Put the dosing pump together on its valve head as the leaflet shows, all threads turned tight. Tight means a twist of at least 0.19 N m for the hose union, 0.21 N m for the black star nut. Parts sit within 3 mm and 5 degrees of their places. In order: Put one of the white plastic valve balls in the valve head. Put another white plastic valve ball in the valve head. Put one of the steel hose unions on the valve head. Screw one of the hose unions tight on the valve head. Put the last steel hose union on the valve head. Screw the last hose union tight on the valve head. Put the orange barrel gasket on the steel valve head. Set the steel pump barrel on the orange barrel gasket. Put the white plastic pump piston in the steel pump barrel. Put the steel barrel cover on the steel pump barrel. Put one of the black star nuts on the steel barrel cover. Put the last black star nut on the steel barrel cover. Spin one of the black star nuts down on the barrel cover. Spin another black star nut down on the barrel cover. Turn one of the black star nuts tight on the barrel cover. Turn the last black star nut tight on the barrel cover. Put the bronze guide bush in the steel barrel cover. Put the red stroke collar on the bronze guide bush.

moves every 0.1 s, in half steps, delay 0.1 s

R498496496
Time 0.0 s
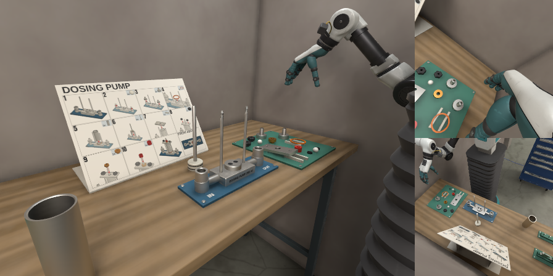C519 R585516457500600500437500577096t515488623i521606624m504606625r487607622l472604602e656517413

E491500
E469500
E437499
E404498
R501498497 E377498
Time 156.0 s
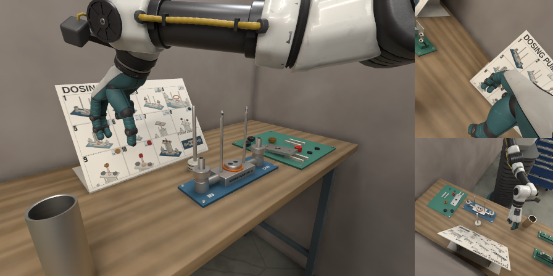C519 R448532348502600499416502554072t515504624i524590625m506591625r490540566l479539559e542487304

B485476560
B484474565
B483473566
B484475561
B487479552
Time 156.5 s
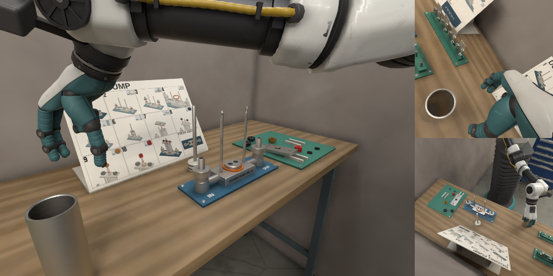C519 R444532322502600499406502534072t515504624i524590625m506591625r490540566l479539559e544487299

B491485538
B495492521
hold
hold
hold
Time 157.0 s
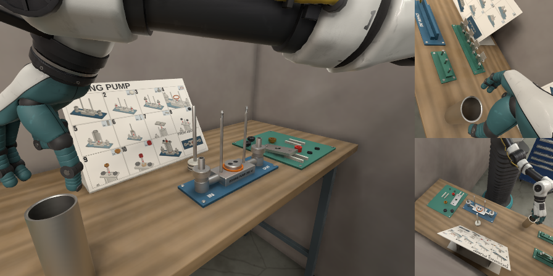C519 R443532308502600499403502523072t515504624i524590625m506591625r490540566l479539559e545486296

hold
hold
R506512503500492500500
R507532501500484500500
R507546501500486500500
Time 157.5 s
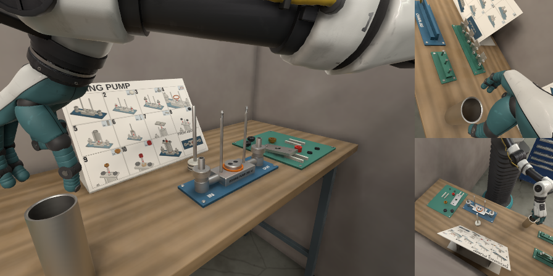C519 R442533308502600499402502521072t515504624i524590625m506591625r490540566l479539559e545487297

R504546499500492500500
R501536499
R501524499
R501512499
R503502497
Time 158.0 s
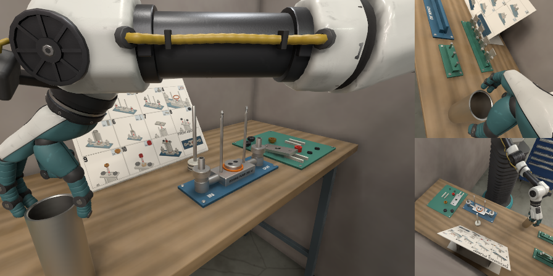C519 R443543308502600499401502514072t515504624i524590625m506591625r490540566l479539559e545488299

hold
hold
hold
Rt500512500i500488500m500488500
hold
Rt500511500i500488500m501488500
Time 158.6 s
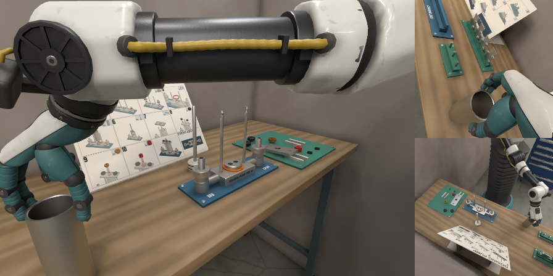C519 R443544308502600499401502514060t515509625i524584626m506585625r490540566l479539559e545488299

Rt499500500i500497500m501493500
Rt500511499i499494499m500496499r500500499l500500499
Rt502525496i499489498m499491497r500500497l501500498
Rt503535491i498484497m499486495l501500497
Rt503533492r500500497
R503484497t503535491i498480497m500483496r500500497l501501497
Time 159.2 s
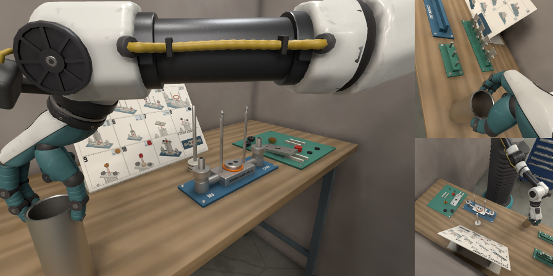C519 R443544308502600500401502514050t515514624i524580625m505579625r490540563l479539557e545488299

R501462499r500500497
R501436499r500500497l500500498
R501412499r500500497l500500498
R506412503
R510428516501504499500
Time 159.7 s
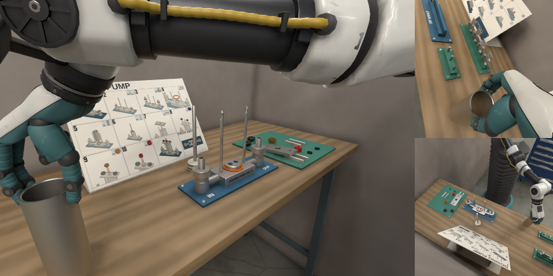C519 R443535308502600499401502514049t515514625i524579626m505578625r490540559l479539554e546489298

R521448541499508496500r500501498l500501499
R534460571499512493500
R542462593499514493500
R550462606500514492500r499501499l500501499
R552464612499512493500
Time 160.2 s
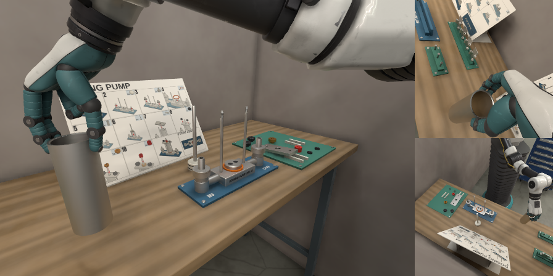C519 R449523321505600498402506521049t515514625i524579626m505578626r490541557l479540552e547491303

R554466613499508493500
R554470610r500502499
R555470612500502497500
R555474612
R557478610
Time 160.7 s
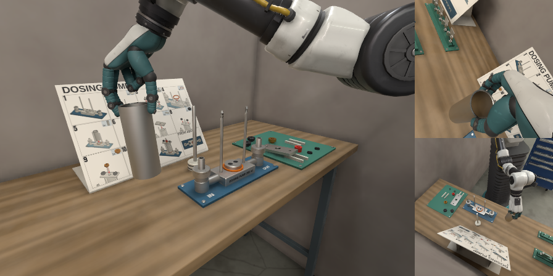C519 R461518346509600497404510527049t515514625i524579626m505578626r490543556l478541551e551496321

R561478609500496500500
R565482607500492500500
R571482605500490503500
R578486600501490504500
R585492588501488507500
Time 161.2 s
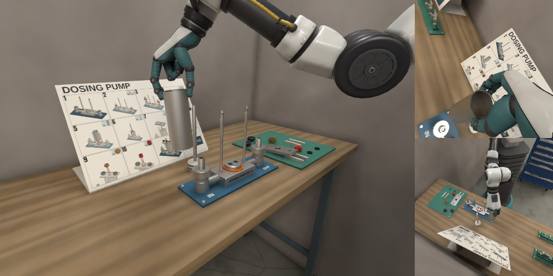C519 R477514377509600497403510523049t515514625i524579626m505578626r490543556l478541551e562498344

R595498572503488508500
R598506547501488507500
R600514518501492507500
R593526491
R582536469500502503500
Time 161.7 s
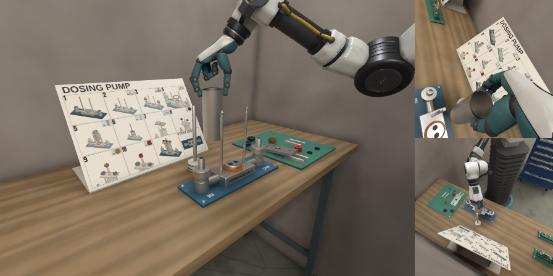C519 R500516393503600500401503514049t515514625i524579626m505578626r490543556l478541551e592500369

R559542463499504501500
R534540472
R516528484500502500500
R504512493500502500500
hold
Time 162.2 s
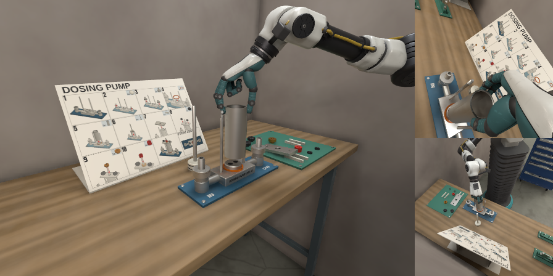C519 R513527387502600500401502516049t515514625i524579626m505578626r490543556l478541551e614497376

hold
hold
R499502496499500501500
R494514494497500500500
R496518493
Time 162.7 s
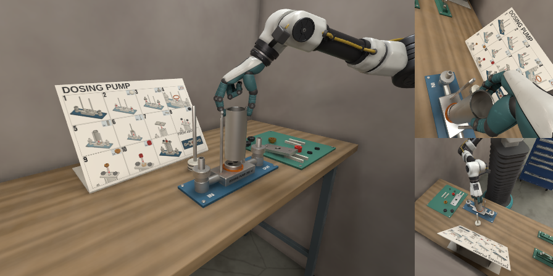C519 R513528387501600499401502516049t515514625i524579626m505578626r490543556l478541551e615497376

R497514494
R500512497
R501510499
R503504497
hold
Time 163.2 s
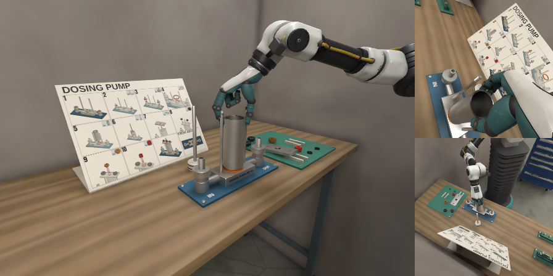C519 R512534387502600498401502516049t515514625i524579626m505578626r490543556l478541551e613502372

hold
hold
R500496497t502527494i498485497m501488496
Rt501509499i499495499m500496499
Rt500499500i500501500m500501500
R501492499t500497500i500503500m500503500
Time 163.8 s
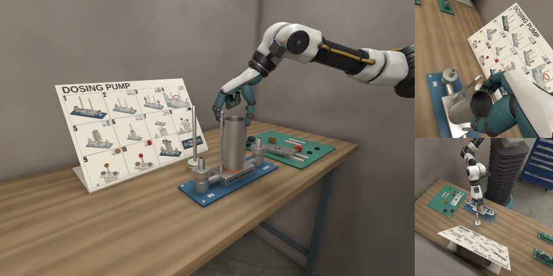C519 R512535387502600498401502516050t515514625i524579625m506578625r490543556l478541551e613502372

R501476499t500496500i500505500m500505500
R500456497t500491500i500510500m500510500r500498504l500500503
R496446499500504500500t500493500i500507500m500507500r500499503l500499503
R489448506500508500500t500497500i499502500m501503500r500498507l501498506
R469446517500518500500r500499504
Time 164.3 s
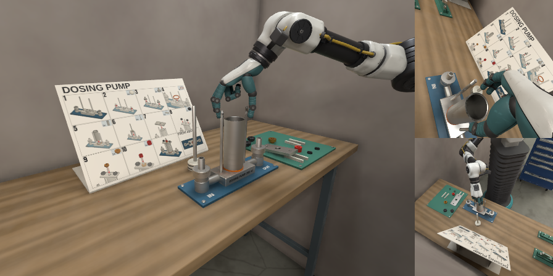C519 R512528387502600498402502517068t515505625i524589626m505588626r490542558l478541553e613499375

R446444528501528501500r500500504l500500503
R422450538501538501500t500501500r500500502l500500502
R407460545503540500500r500500502l500500502
R405484544503540500500
R418506540503534500500r500500502
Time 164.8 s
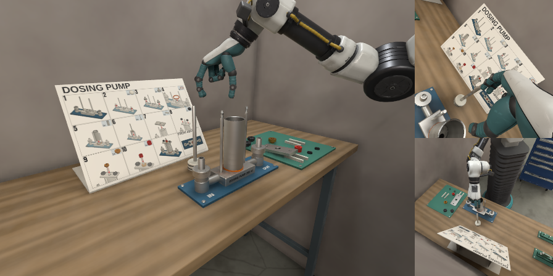C519 R498516395500600498409501541067t515506625i523588626m506588626r490541564l478539559e588503364

R443524528504526501500r500499501
R469526517504516501500r500499501
R489518506503508500500
hold
hold
